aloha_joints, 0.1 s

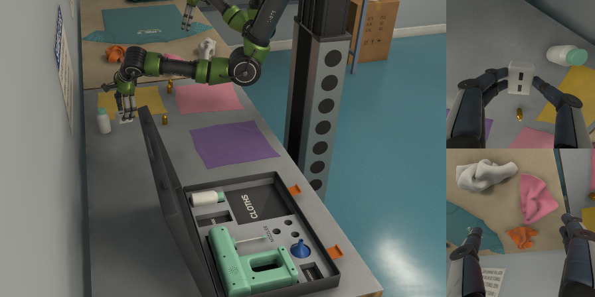R joints 48 -12 134 -38 -81 -120, 278 -549 243, 18 -29 -94, 36 91 -21, 126, tips 0 -75 146, 12 74 147, -12 74 147. L joints -14 15 83 33 -67 120, 606 35 111, 14 -2 -99, 38 -92 7, 35, tips 0 26 145, 12 -26 146, -12 -26 146. Torso joints 726. Base. Camera 563 1454 884, -18 -81 -56, -98 22 0
[-0.244, 0.266, 1.448, 0.578, -1.173, 2.086, 0.27, 0.000, 0.026, 0.145, 0.012, -0.026, 0.146, -0.012, -0.026, 0.146, 0.834, -0.214, 2.331, -0.662, -1.419, -2.098, 1.00, 0.000, -0.075, 0.146, 0.012, 0.074, 0.147, -0.012, 0.074, 0.147, 0.726, 0.000, 0.000, 0.000]

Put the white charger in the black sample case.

[-0.124, 0.252, 1.513, 0.609, -1.195, 2.025, 0.15, 0.000, 0.010, 0.140, 0.012, -0.014, 0.143, -0.012, -0.014, 0.143, 0.833, -0.214, 2.331, -0.663, -1.419, -2.098, 1.00, 0.000, -0.075, 0.146, 0.012, 0.074, 0.147, -0.012, 0.074, 0.147, 0.726, 0.000, 0.000, 0.000]
